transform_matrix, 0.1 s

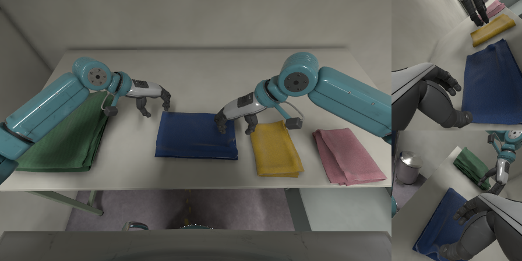R 408 -116 959, -1 -10 -99, 18 98 -10, 54, tips 15 12 124, 21 82 125, 4 81 125. L 504 130 933, 3 -7 -100, -47 88 -8, 46, tips 15 -17 124, 21 -77 125, 4 -77 125. Base. Head 0 57. Camera 120 0 1405, 54 0 -84, 0 -100 0
right matrix: -0.984 0.180 -0.011 0.408 0.180 0.978 -0.101 -0.116 -0.007 -0.102 -0.995 0.959; gripper: 0.054; thumb: 0.015 0.012 0.124; index: 0.021 0.082 0.125; middle: 0.004 0.081 0.125
left matrix: -0.882 -0.471 0.030 0.504 -0.472 0.879 -0.069 0.130 0.006 -0.075 -0.997 0.933; gripper: 0.046; thumb: 0.015 -0.017 0.124; index: 0.021 -0.077 0.125; middle: 0.004 -0.077 0.125
base: 0.000 0.000 0.000
head: 0.000 0.998

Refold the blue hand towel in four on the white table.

right matrix: -0.985 0.174 -0.011 0.409 0.174 0.979 -0.102 -0.107 -0.007 -0.102 -0.995 0.971
left matrix: -0.935 -0.352 0.028 0.521 -0.353 0.931 -0.091 0.128 0.005 -0.095 -0.995 0.941; middle: 0.004 -0.078 0.125
